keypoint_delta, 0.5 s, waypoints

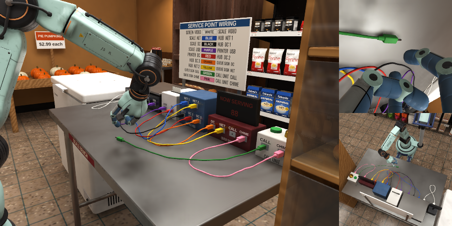R -155 286 833, -39 81 44, -54 -59 60, 31, tips 0 29 102, 18 10 147, -19 10 146. Base. Camera 1153, 0 28 96, 100 -1 0

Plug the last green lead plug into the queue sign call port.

R495557511490496495489502484t500500499i500501501m499500500 B500500500
